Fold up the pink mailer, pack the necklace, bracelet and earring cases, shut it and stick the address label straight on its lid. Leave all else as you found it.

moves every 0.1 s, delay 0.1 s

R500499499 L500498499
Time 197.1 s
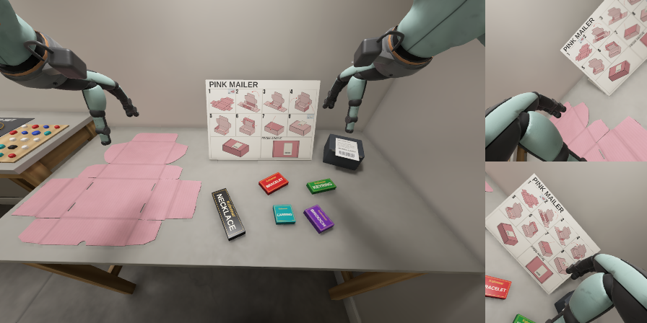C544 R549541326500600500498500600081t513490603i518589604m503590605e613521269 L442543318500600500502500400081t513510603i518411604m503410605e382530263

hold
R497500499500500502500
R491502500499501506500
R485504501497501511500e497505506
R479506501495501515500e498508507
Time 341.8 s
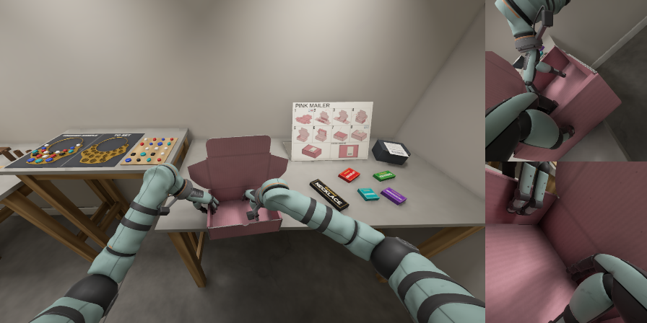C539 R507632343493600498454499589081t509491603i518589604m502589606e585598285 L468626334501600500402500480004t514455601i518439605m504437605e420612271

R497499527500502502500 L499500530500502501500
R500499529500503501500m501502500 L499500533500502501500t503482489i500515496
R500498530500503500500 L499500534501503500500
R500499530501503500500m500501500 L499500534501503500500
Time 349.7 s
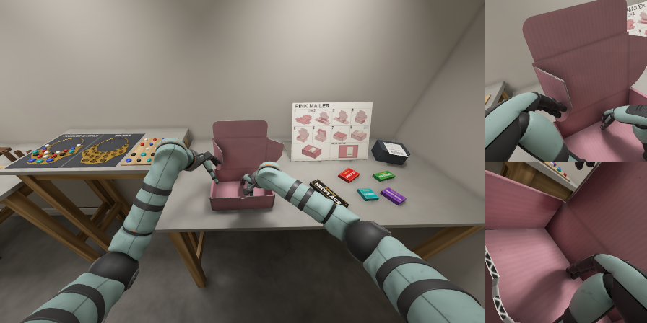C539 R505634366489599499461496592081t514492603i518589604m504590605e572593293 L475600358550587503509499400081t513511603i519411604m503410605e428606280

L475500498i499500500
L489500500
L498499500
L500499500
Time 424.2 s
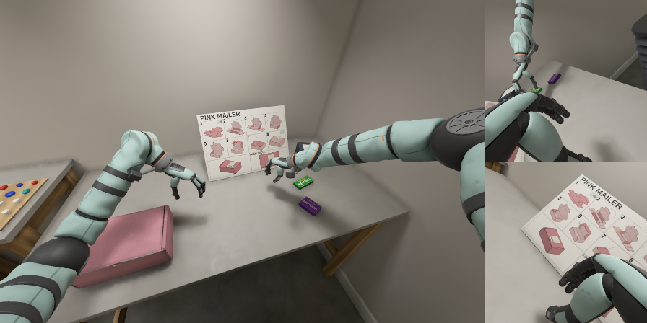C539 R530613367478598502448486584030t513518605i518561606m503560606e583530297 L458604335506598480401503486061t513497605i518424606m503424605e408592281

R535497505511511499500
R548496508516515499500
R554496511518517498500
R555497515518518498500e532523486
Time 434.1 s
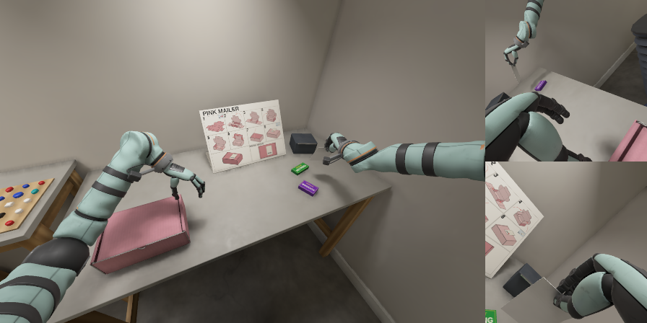C539 R584590384506582557508443581000t512534603i518542604m503543605e611533284 L457604335506598480401503486061t513497605i518424606m503424605e408592282

B460550469
B461549470
B463546472
B466541475
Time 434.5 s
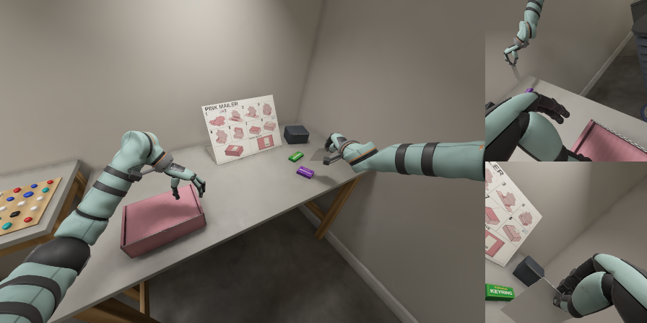C539 R585590384506582557508443581000t512534604i517542604m503543605e612533284 L458604335506598480401503486061t513497605i518424606m503424605e409592283

B471535479
B477528483
B484520487
B491511492
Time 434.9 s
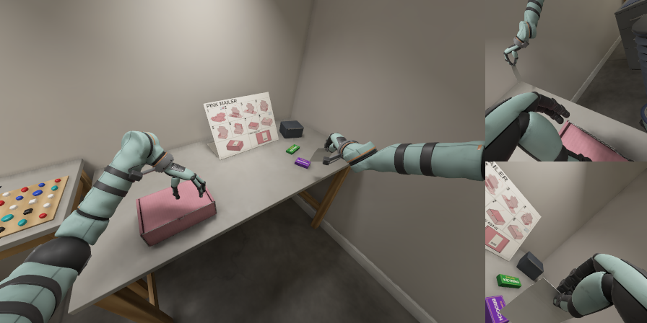C539 R585590385506582557508442581000t512534604i517542604m503543605e611533282 L458604336506598480401504486061t513497605i518424606m503424605e409592283

hold
hold
hold
hold
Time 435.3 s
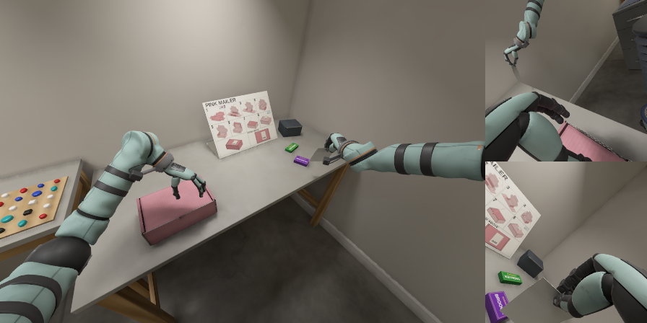C539 R585591384506582557508443582000t512534604i517542604m503543605e610533281 L458604335506598480401503486061t513497605i518424606m503424605e407592282

R498496497
hold
hold
Rt504512495m500497499
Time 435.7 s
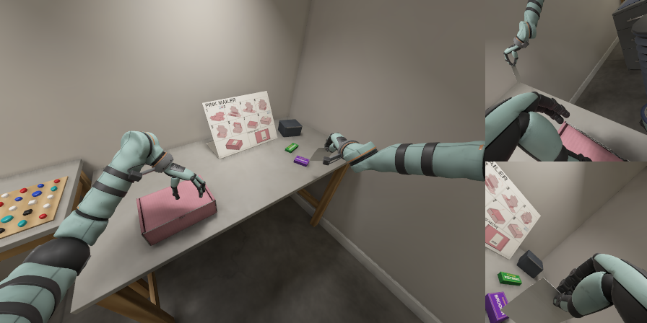C539 R585590384506582557508443581000t512534604i517542604m503543605e610533281 L458604335506598480401503486061t513497605i518424606m503424605e408592282

hold
hold
R479497493500498500500 L495499498500498500500t500497500i500502500m500504500
R458496488500495500500 L490499497500496500500t500496500i500503500m500505500
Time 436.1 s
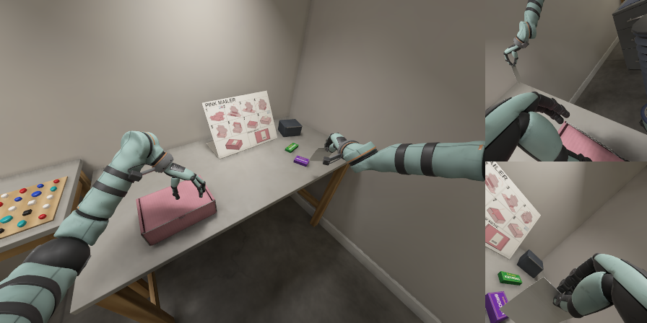C539 R583590383505582557508443582000t513534603i517542604m503544605e610533281 L457604335506598480401503486061t513497605i518424606m503424605e407592281

R447495485500493500500e486496510 L488499497500496500500m500505500
R444495484500493500500e484495512 L488499497500496500500t500496500i500503500m500504500
R442496484500492500500e482498514 L489499498500496500500t500496500i500503500m500503500
R442497484500492500500e481499515 L490500498500495500500i500503500
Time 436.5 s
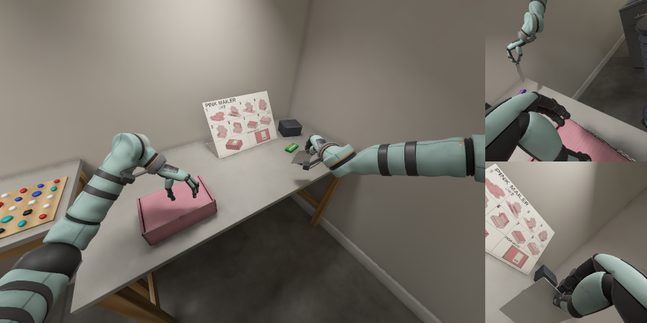C539 R560589378500582557500443582000t513534603i517542604m503544605e606531284 L453604334507598480402503479052t513493605i518428606m503430605e404593279

R443496484500492500500e478498516 L487500497500494500500i500503500
R443496484500492500500e475498516 L483499497500493500500t500494500i500503500m500503500
R442496484500491500500e473499516 L482500496500492500500t500499500i500500499m500501500
R442496484500491500500e470500516 L482500496500492500500t500495500i500503500m500502500
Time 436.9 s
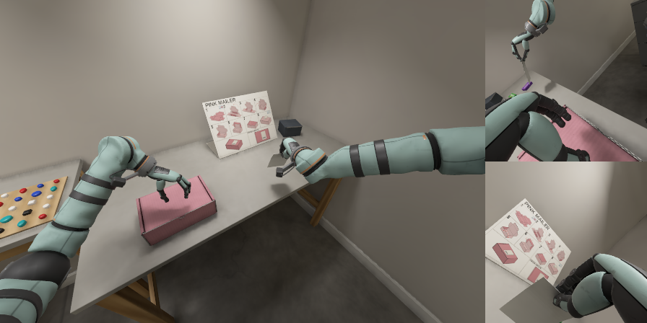C539 R534588371493582557489443581000t513534603i517542604m503544605e596530290 L446604333509598481405503470044t513489605i518431606m503432605e400594275

R443496485500491501500e468500515 L482500497500493500500t500502500i500500499m500499500
R443496485500491501500e468502514 L482499497500493500500i500500501
R444497484500491500500e467501512 L483499496500493501500i500499500
R444496484500490500500e464502511 L483500496500493501500
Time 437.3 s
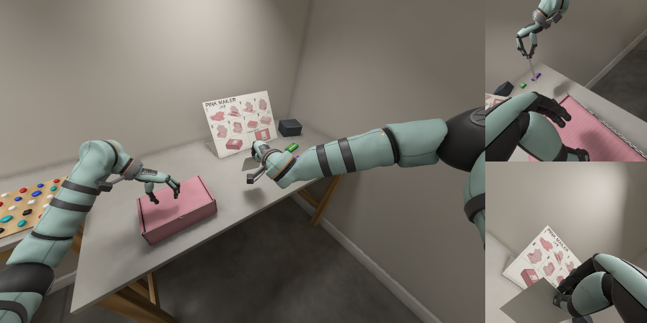C539 R508587364485582555479443579000t513534603i517542604m503544605e583529296 L439605332512598482409503459045t513489605i518431606m503432605e396595270

R444494485500491500500e463502509 L483499497500492500500
R444495484500492500500e462502507 L484500497500492500500
R444494484500492501500e458502505 L484499497500493500500
R444494484500492501500e459504503 L484500496500493500500
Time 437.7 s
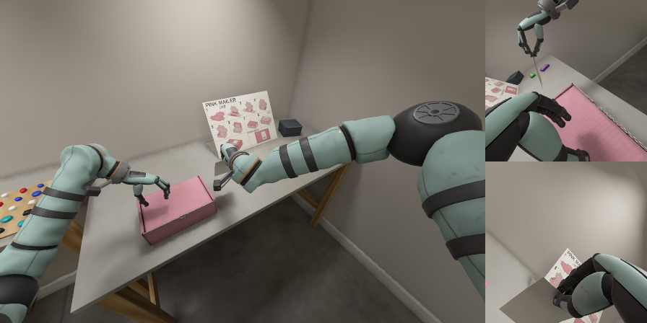C539 R483586358479582553468443576000t513534603i517542604m503544605e567529300 L431605331513598483414503448046t513490605i518431605m503432605e392596265

R444493484500492501500e457503500 L487499497500494500500
R445493484501493500500e457503497 L491499498500496501500
R446493484501494500500e458506495 L492499498500497501500
R450496485500494501500e461507493 L493499497500496500500
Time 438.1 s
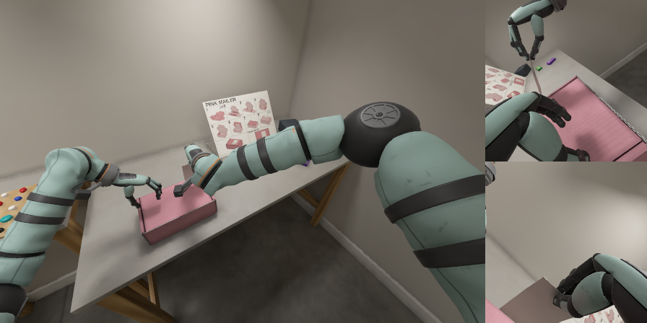C539 R457584351473582550460443572000t513534603i517542604m503544605e548529300 L425606331514598484419503442046t513490605i518431605m503432605e390596262

R463502489500495501500 L493499498500496500500
R477507493 L493498498501497500500
R491505496500498501500 L497499498500498500500
R499500498t502512495m500498499 L500498499
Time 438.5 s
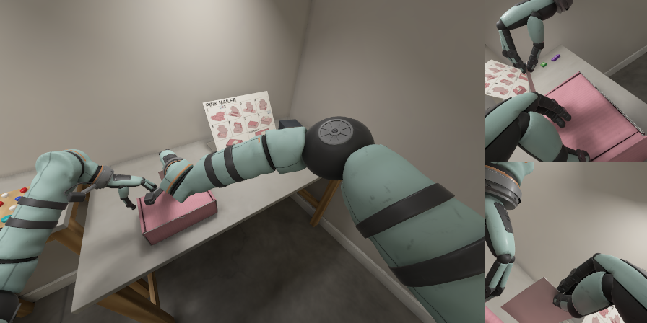C539 R442586347470582548456443570000t513534603i517542604m503544605e535534298 L422606330515598486422503438046t513490605i518431605m503432605e389596260

hold
hold
hold
hold
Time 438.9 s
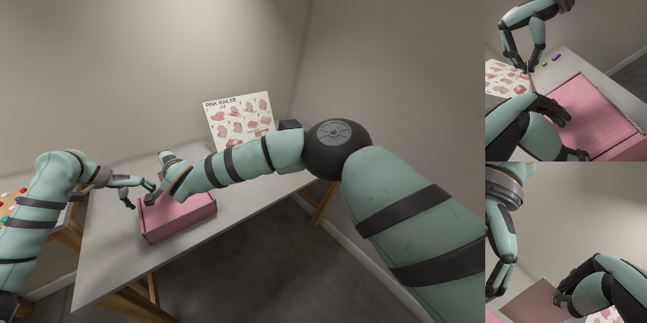C539 R442586347469582548456443569000t512534603i517542604m503544605e534534298 L422606330515598485422503437046t513490605i518431605m503432605e388596259

R502499499
R503499500
hold
hold
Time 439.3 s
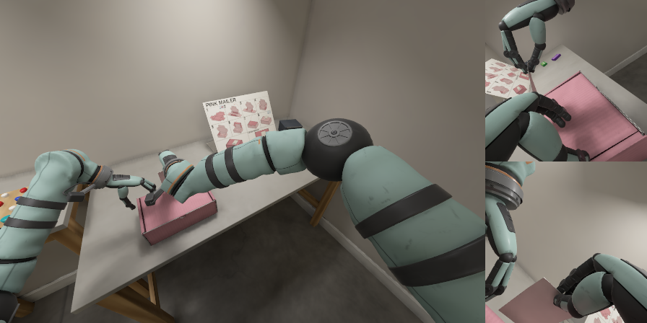C539 R442586347469582548456443569000t512534603i517542604m503544605e535534298 L422606330515598485422503437046t513490605i518431605m503432605e388596259

hold
R500504498500504500500
R500510497500508500500
R500511496500507500500
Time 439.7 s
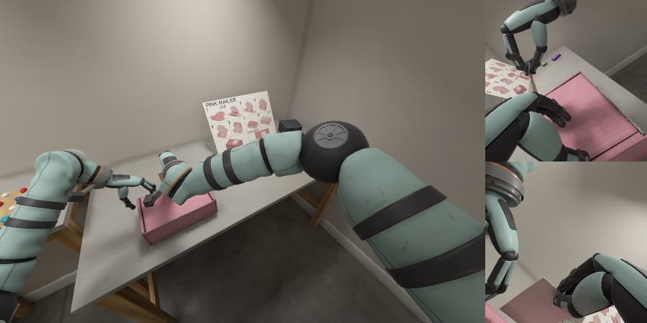C539 R442589347472582550460443572000t512534603i517542604m503544605e532537298 L422606330515598485422503437046t513490605i518431605m503432605e388596259

R501511496500504501500
R504511493500502501500e497507500
R507511489500501500500
R510512486
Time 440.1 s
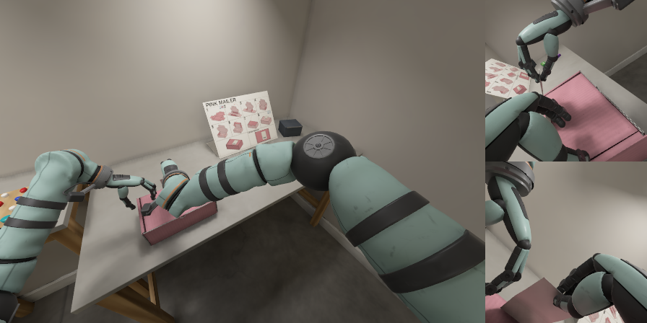C539 R443593345473582551463443573000t512534603i517542605m503544605e531539298 L422606330515598485422503437046t513490605i518431605m503432605e388596259

R511515484t503513495i499490496m501497499 L503499500
R511517483 L513500507
R510518485e502511502 L524502513
R509520488i500490495m500496499e500512501 L529502517
